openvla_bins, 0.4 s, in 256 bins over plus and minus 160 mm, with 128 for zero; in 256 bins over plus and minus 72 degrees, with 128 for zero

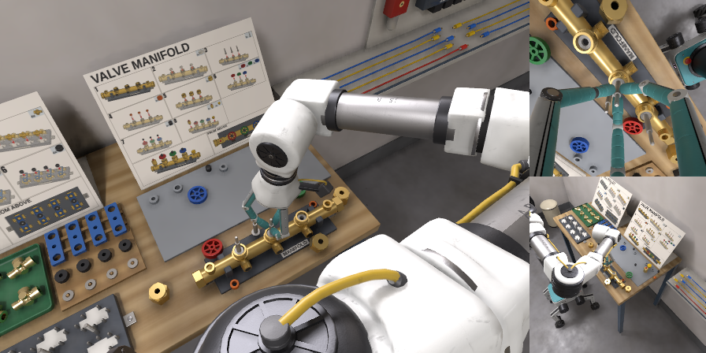R 14 101 758, -4 54 84, -62 65 -44, 7, tips 0 -10 199, 9 4 200, -8 5 200. Base. Camera 769, -3 -59 -81

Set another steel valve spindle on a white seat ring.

127 116 112 127 129 128 22 128 123 128 132 130 128 124 130 128 128 128 128
